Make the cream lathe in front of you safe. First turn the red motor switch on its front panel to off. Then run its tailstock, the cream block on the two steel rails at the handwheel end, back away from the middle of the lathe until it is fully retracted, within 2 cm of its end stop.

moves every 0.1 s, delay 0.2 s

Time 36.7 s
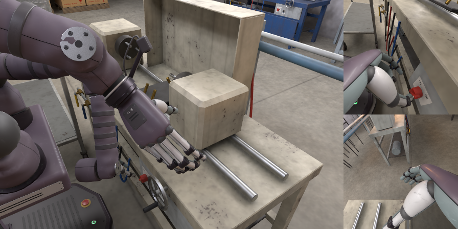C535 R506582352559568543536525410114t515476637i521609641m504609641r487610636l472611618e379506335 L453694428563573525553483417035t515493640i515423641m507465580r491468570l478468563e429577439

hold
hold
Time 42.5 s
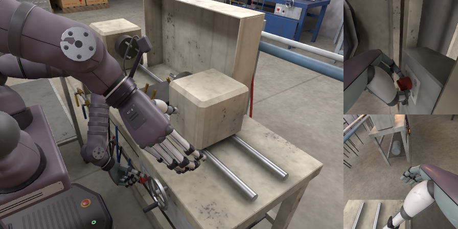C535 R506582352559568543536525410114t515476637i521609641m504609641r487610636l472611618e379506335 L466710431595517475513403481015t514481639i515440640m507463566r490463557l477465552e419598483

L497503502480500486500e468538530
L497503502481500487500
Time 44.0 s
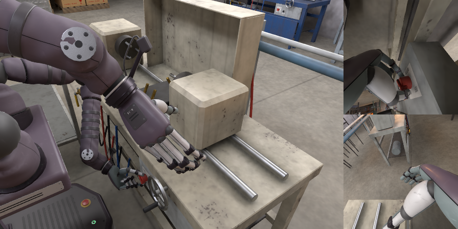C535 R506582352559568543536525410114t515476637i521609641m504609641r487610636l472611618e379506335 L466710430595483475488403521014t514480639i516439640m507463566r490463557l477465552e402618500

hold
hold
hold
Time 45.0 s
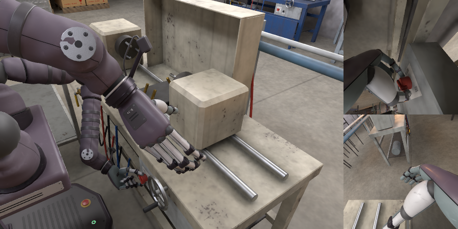C535 R506582352559568543536525410114t515476637i521609641m504609641r487610636l472611618e379506335 L465710431596484475489402518020t514484639i517435641m507463566r490463558l477465552e403618499

L485501484500502500500t501502500m500501507r500502507l501503507
L484504475500505502500m500501507r500502506l500501505e506506490
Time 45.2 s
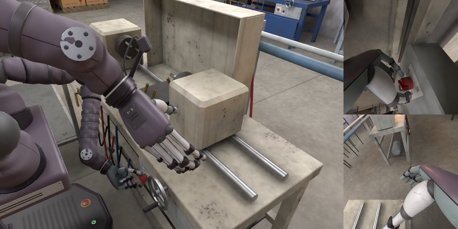C535 R506582352559568543536525410114t515476637i521609641m504609641r487610636l472611618e379506335 L464710430596485475489402518028t514489639i516429641m507464570r491465561l477466555e403618499

L485506465501508503500t500496500i499506500m500501506r500502506l500501504e512504484
L490509455501513506500t500489500i500511500m500500504l500500502e519499478
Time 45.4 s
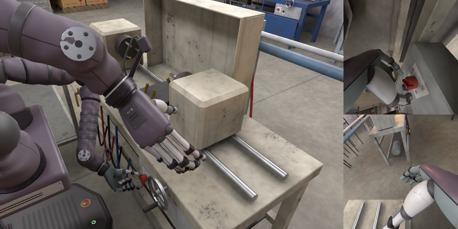C535 R506582352559568543536525410114t515476637i521609641m504609641r487610636l472611618e379506335 L462711428595485474489402518029t515490639i516427641m507464574r491466565l478468560e402619499

L494510448502517508500i500505500e524495472
R499499500 L498509446502519510500t500492500i500505500e529487468
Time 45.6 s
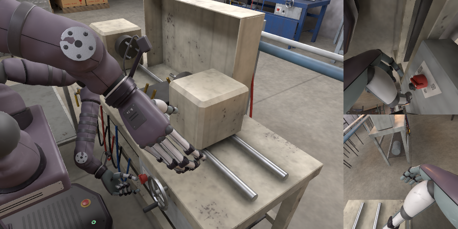C535 R506582352559568543536525410114t515476637i521609641m504609641r487610636l472611618e379506335 L459712421594487469492402518025t515488639i515431641m507465579r491468569l478469562e404620497

L500506445503520511500t501494499i501511497m500500499r500500499l500500499e532480464
L501501447504520512500t500499500i500503500m500500501r500500501l500500501e533473460
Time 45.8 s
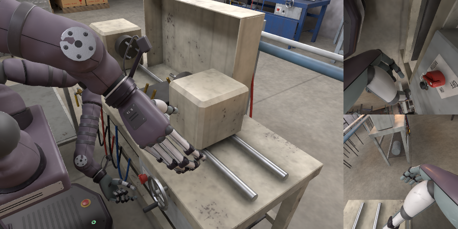C535 R506582352559568543536525410114t515476637i521609641m504609641r487610636l472611618e379506335 L458714412591492460499401517015t515480639i515436641m507465580r491468570l478468562e407620493

L503495448505520512500t500492498i500508497m500500499r500500499l500500499e535463454
L505488452507518513500t499501501i499496501m500500501r500500501l500500501
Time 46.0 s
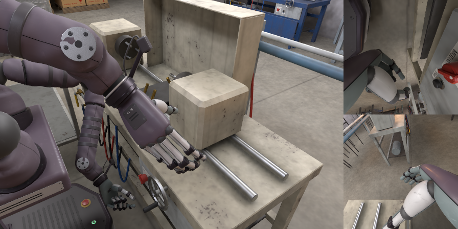C535 R506582352559568543536525410114t515476637i521609641m504609641r487610636l472611618e379506335 L458716403586498450507401515008t516477639i516443639m507465579r491468570l478468562e412617487

L508480454509517514500
L513470459512514514500
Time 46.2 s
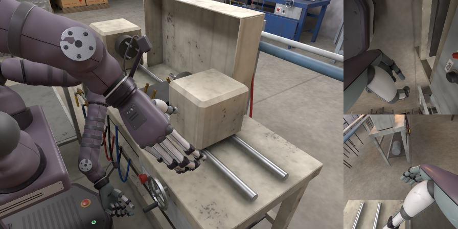C535 R506582352559568543536525410114t515476637i521609641m504609641r487610636l472611618e379506335 L458716394580506440515402511004t515474638i515444639m507465579r491468570l478468562e418612480

L517461464514511514500
L518457471514507513500
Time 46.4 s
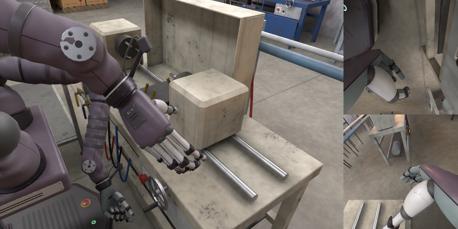C535 R506582352559568543536525410114t515476637i521609641m504609641r487610636l472611618e379506335 L459713386573515434524403504010t515477640i515439640m507465580r491468570l478468563e424603471

L519456477513504511500
L516464484511501508500
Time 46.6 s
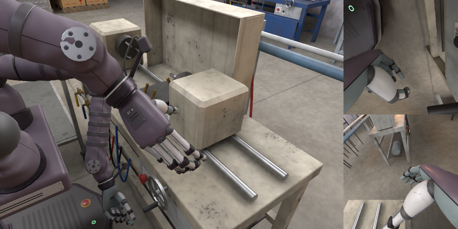C535 R506582352559568543536525410114t515476637i521609641m504609641r487610636l472611618e379506335 L461708380567527431531405494010t515477640i515439640m507465580r491468571l478468563e428589458

L513472490508500505500
L507484496504499503500
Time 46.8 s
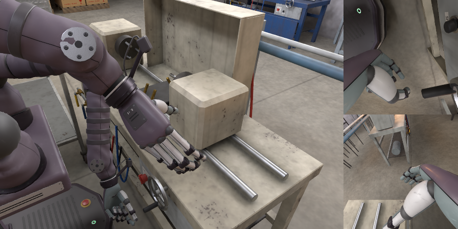C535 R506582352559568543536525410114t515476637i521609641m504609641r487610636l472611618e379506335 L464701376564536432537408486010t515477640i515439640m507465580r491468571l478468563e428575444

L504492499
L501497500
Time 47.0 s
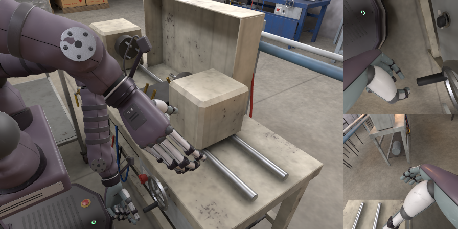C535 R506582352559568543536525410114t515476637i521609641m504609641r487610636l472611618e379506335 L466697375563540434539410482010t515477640i515439640m507465580r491468571l478468563e426567434

hold
hold
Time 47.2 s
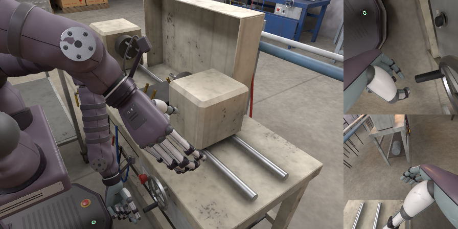C535 R506582352559568543536525410114t515476637i521609641m504609641r487610636l472611618e379506335 L467696375563541434540410482010t515477640i515439640m507465580r491468571l478468563e425564431

L507499504
L515499507t500498500
L523498512t501493499i501505499m500500499r500500499l500500499
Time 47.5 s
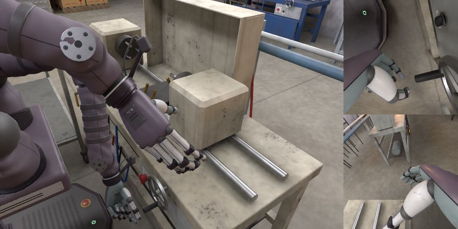C535 R506582352559568543536525410114t515476637i521609641m504609641r487610636l472611618e379506335 L467696375563541434540410482010t515477640i515439640m507465580r491468571l478468563e425564431

L526499515t500494500i500504500m500500499
L525499516t500495500i500504500m499500500
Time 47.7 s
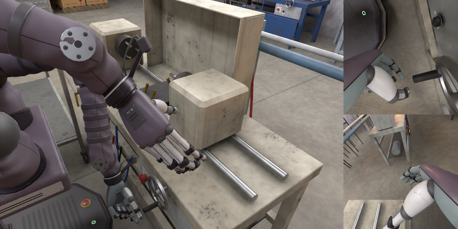C535 R506582352559568543536525410114t515476637i521609641m504609641r487610636l472611618e379506335 L469696375563541434540410482010t515477640i515439640m507465580r491468571l478468563e425564431

L521499514t500497500i500503500m500500501
L516500508t500496500i500504500
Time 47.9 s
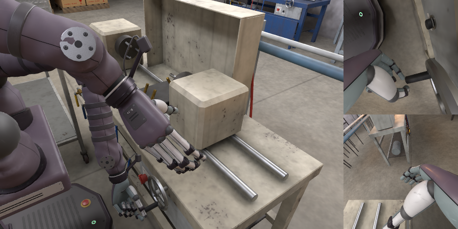C535 R506582352559568543536525410114t515476637i521609641m504609641r487610636l472611618e379506335 L473696378563541434540410482003t515472639i515442640m507465579r491468570l478468562e425565433

L511501503t500496500i500504500l500500501
L506502499t500496500i500504500
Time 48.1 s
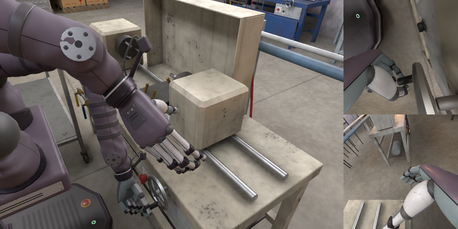C535 R506582352559568543536525410114t515476637i521609641m504609641r487610636l472611618e379506335 L477696380563541434540410482001t515470640i515443640m506465580r491468570l478468562e426565434

L504501498t500496500i500504500
L503501497t500501500i500504500
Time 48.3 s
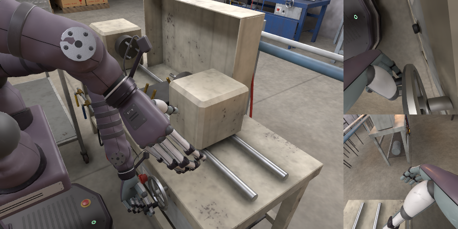C535 R506582352559568543536525410114t515476637i521609641m504609641r487610636l472611618e379506335 L479696381563541434540410482000t515467640i515446640m507465580r491468570l478468562e426566434

L502501497t500501500i499504500
Li500504500
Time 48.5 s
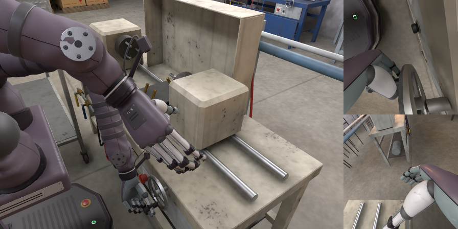C535 R506582352559568543536525410114t515476637i521609641m504609641r487610636l472611618e379506335 L480697381563541434540410482000t515466640i515448640m507465579r491468570l478468563e426566434

Lt501491498i501506497m500500501l500500499
Lt503477492i504518490m500500498r500499497l500500497
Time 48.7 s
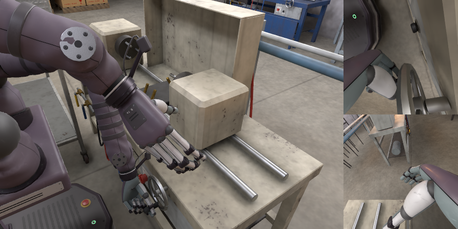C535 R506582352559568543536525410114t515476637i521609641m504609641r487610636l472611618e379506335 L480697380563541434540410482000t514468640i515451641m507465579r491468570l478468563e426567433

Lt505464484i506529481m500500496r500500496
Lt505460480i503532477m500500496r500500496l500500497
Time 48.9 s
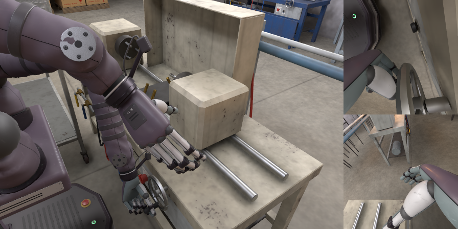C535 R506582352559568543536525410114t515476637i521609641m504609641r487610636l472611618e379506335 L480697380563541434540410482000t515467640i516454640m507465578r491468570l478468563e426567433

Lt505469485i500522485m500500496r500499496l500499497
L499502498t508479491i502513492m500500496r500499497l500499497
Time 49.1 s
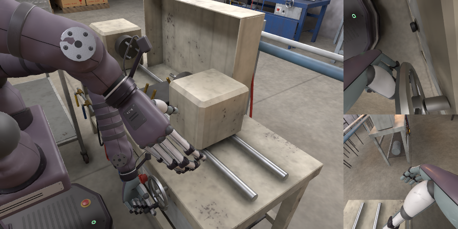C535 R506582352559568543536525410114t515476637i521609641m504609641r487610636l472611618e379506335 L481697380563541434540410482000t513463639i521458637m507465576r491467567l478468560e426567433

L500503495t512470485i505522484m500500497r500499497l500499497
L505501487t513468483i506523482m500499497r500499497l500499497
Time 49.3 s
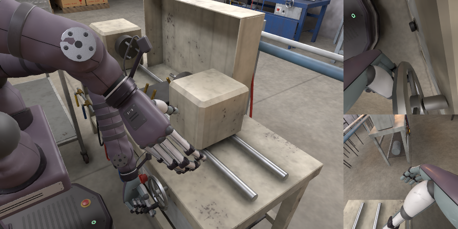C535 R506582352559568543536525410114t515476637i521609641m504609641r487610636l472611618e379506335 L481697380563541434540410482000t507458637i517463635m507464572r491467564l478468559e426567433

L512497477t513468483i505521484m500499497r500499497l500499497
L518484467t513469485i504518488m500500498r500499497l500499497
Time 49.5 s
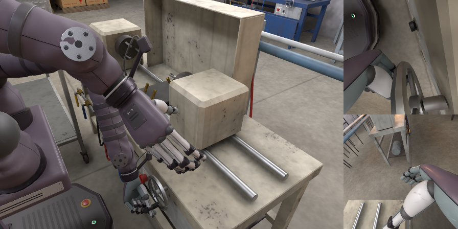C535 R506582352559568543536525410114t515476637i521609641m504609641r487610636l472611618e379506335 L482697380563541434540410482000t507458636i517465634m507464570r491466563l478467557e426567432

L522467462t512471486i503517489m500501499r500499497
L519449467r500499498l499499498
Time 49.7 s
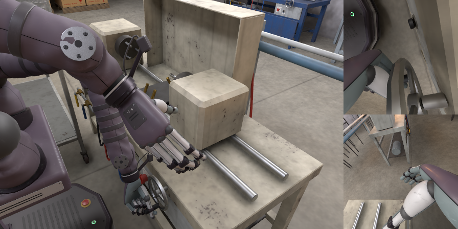C535 R506582352559568543536525410114t515476637i521609641m504609641r487610636l472611618e379506335 L483697377563541434540410482000t507455635i518468631m507461567r491465560l478466555e426568430

L512436480t512473487i504520486r500499499l499499499
L499432500i505521484
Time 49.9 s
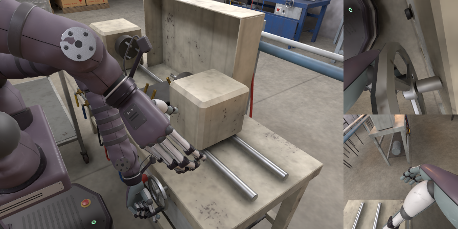C535 R506582352559568543536525410114t515476637i521609641m504609641r487610636l472611618e379506335 L486694372562541434540410482000t508454634i518467633m507460566r491465558l478466553e424566424

L486435521l500499500e476442512
L476449537e479448528
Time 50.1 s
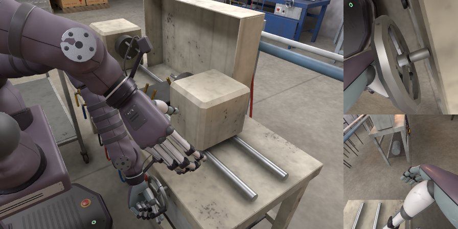C535 R506582352559568543536525410114t515476637i521609641m504609641r487610636l472611618e379506335 L489684367562541433540410482000t508453634i518466633m507460566r491464558l477465552e421560420

L468466549i504520485e484458541
L465487553e492475547
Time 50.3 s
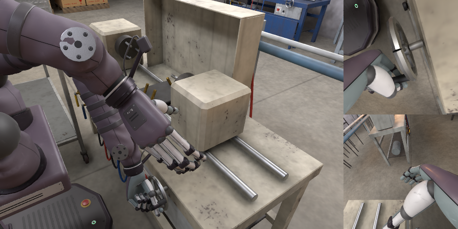C535 R506582352559568543536525410114t515476637i521609641m504609641r487610636l472611618e379506335 L488674369563540433540410482000t508453635i518467633m507460565r491464557l477465552e417551421

R499499500 L465508555e500492550
L469527549i505522484e510512547
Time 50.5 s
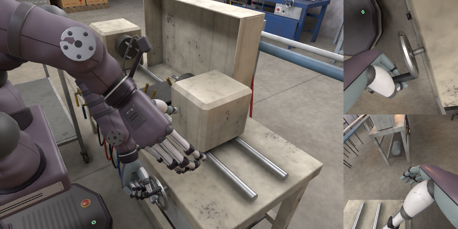C535 R506582352559568543536525410114t515476637i521609641m504609641r487610636l472611618e379506335 L483667376563540433540410483000t508453634i518466633m507460565r491464557l477464552e415543428

L475544541e518530539
L484556527e523543525
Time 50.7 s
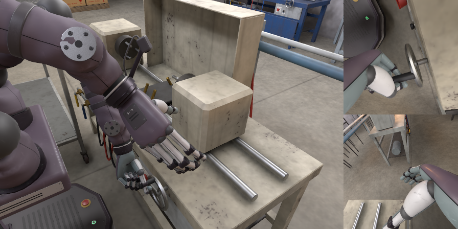C535 R506582352559568543536525410114t515476637i521609641m504609641r487610636l472611618e379506335 L478667383563540433539410483000t508452634i518466633m507460566r491464557l477464552e415541436

L494564512e525553508
L506562494t513473486e523554488
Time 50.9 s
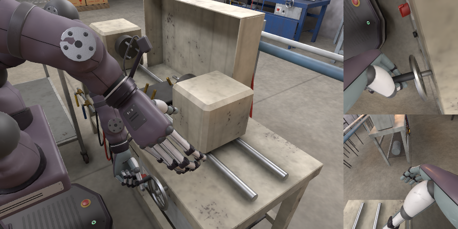C535 R506582352559568543536525410114t515476637i521609641m504609641r487610636l472611618e379506335 L474673389563540433539410483000t508453635i518466633m507460566r491464557l477464552e417545444

R499499500 L517555477t513472486i504519486e519551469
L526541463i504517487e512540453
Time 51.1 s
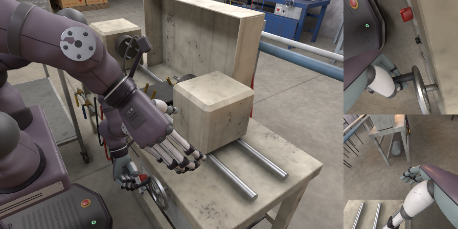C535 R506582352559568543536525410114t515476637i521609641m504609641r487610636l472611618e379506335 L472683392563540434540410483000t508454635i518468632m507460565r491464557l477464552e421553447

L532522453t513471485e504527441
R499499500 L535500449e496511438
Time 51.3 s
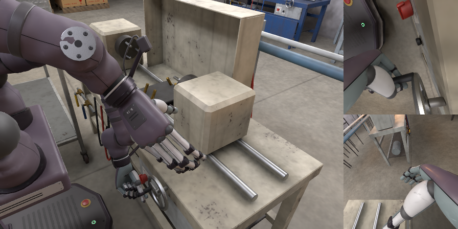C535 R506582352559568543536525410114t515476637i521609641m504609641r487610636l472611618e379506335 L474692389563541434540410483000t508455635i518469632m507460565r491464557l477464552e425562443

L534478450501499500500e488493440
L529458459e483476450
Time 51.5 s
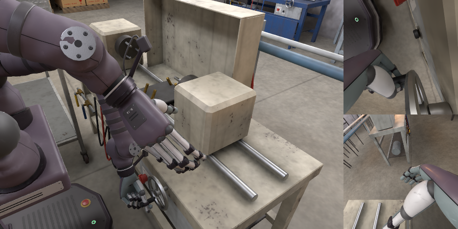C535 R506582352559568543536525410114t515476637i521609641m504609641r487610636l472611618e379506335 L479697382563541434540410482000t508454635i518469632m507460565r491464557l477464552e426567435

L520441472t513473486i504519486e479462463
L508433490t513474487e477450482
